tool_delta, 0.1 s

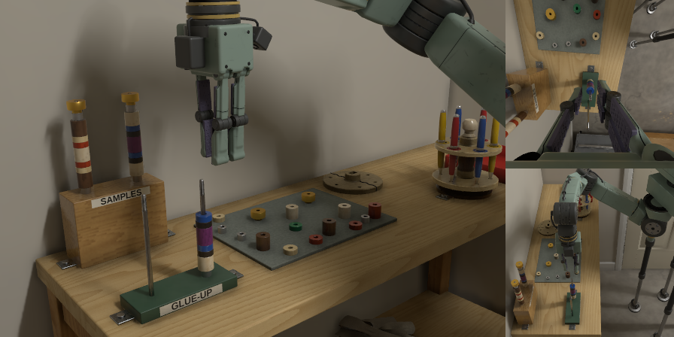R -47 188 692, 0 100 0, 67 0 -74, 25. Camera 374, -1 30 95, 100 2 0

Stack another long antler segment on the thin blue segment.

R548499513500501494500
